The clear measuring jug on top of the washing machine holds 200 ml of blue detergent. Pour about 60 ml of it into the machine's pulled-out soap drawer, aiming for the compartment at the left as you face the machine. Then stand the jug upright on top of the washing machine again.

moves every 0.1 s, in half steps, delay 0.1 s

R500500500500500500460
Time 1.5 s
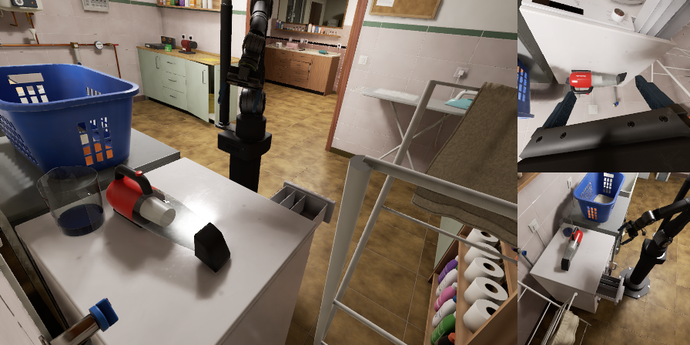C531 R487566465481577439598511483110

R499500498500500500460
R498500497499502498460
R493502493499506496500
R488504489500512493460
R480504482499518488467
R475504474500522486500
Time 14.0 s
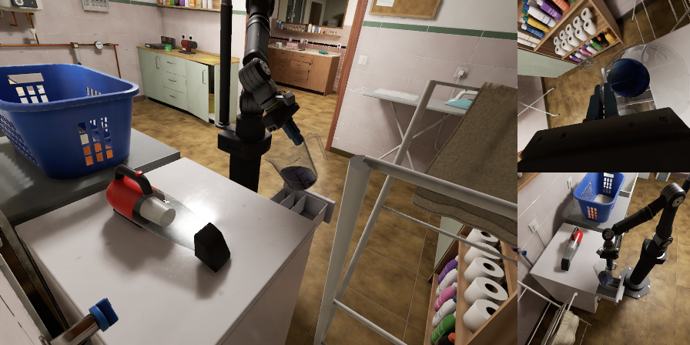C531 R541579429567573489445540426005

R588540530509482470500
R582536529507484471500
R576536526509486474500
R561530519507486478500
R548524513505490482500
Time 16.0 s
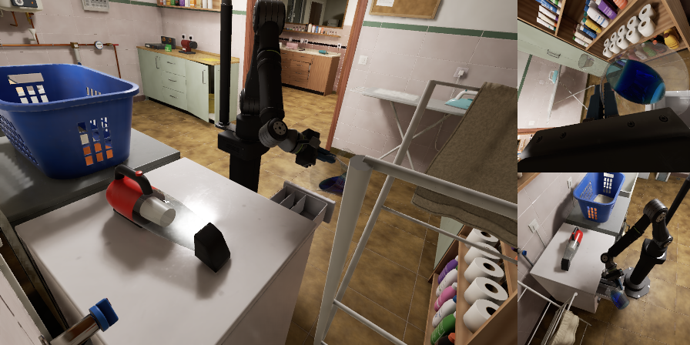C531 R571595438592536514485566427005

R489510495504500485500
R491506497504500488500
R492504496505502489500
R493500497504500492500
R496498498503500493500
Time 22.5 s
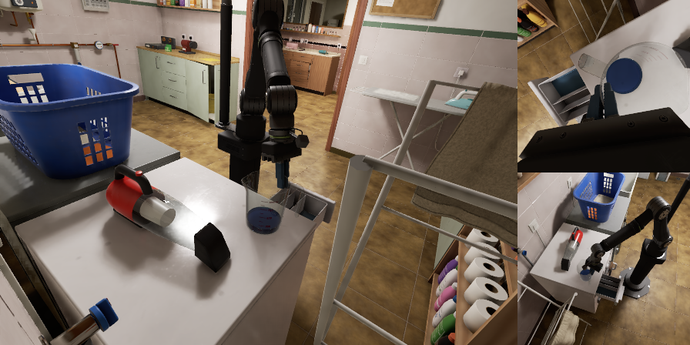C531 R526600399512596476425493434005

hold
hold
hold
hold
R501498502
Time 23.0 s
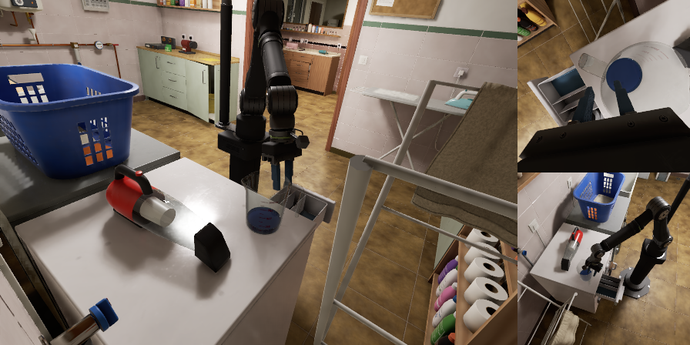C531 R526600399512596476425493434038

R499494503
R498484504
R496474505
R496460508
R493446512
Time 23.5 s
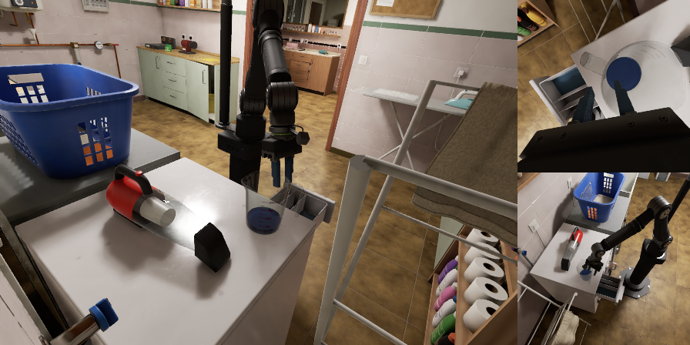C531 R526597400512596477425493434038

R493434514
R493428512
R495430511
R495442511
R497456507
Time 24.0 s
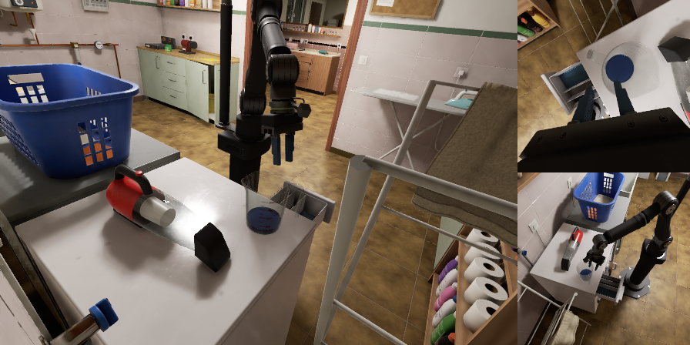C531 R524581403512596476425493434038

R497476502
R498490501
R500496500
hold
hold
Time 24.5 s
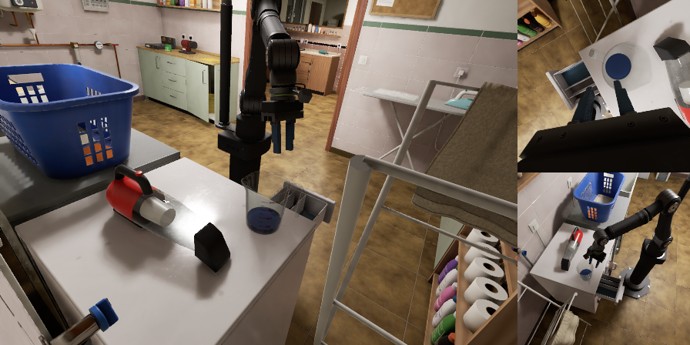C531 R524575404512596476425493434038

hold
hold
hold
hold
hold
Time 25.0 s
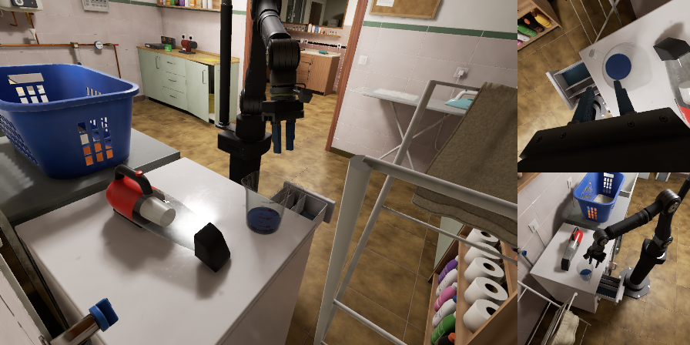C531 R524575404512596476425493434038

hold
hold
hold
hold
hold
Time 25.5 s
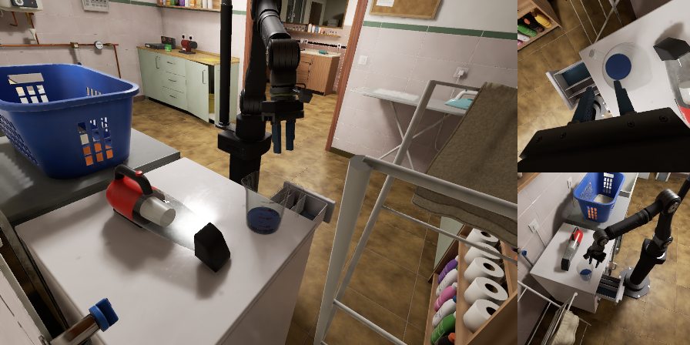C531 R524575404512596476425493434038

hold
hold
hold
hold
hold
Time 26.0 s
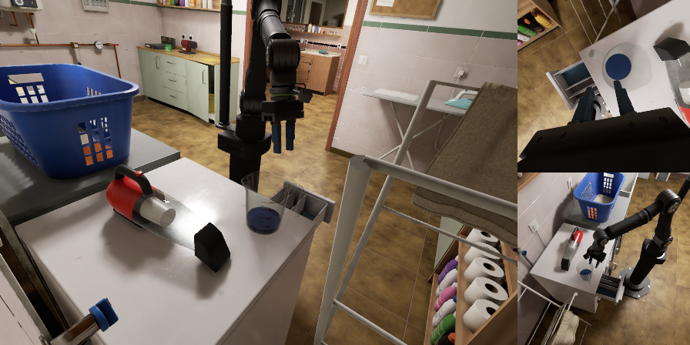C531 R524575404512596476425493434038

done
